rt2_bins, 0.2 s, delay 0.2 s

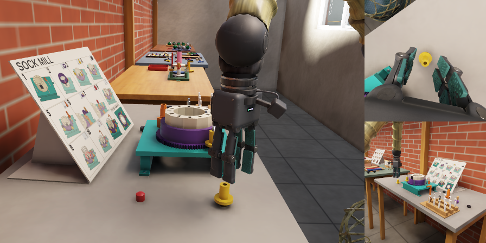R 575 203 90, -1 0 -100, 68 73 -1, 46. Base. Camera 657 752 346, 3 -95 -30, -100 -4 3

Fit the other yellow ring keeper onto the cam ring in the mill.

0 128 128 128 128 128 128 150 128 128 128
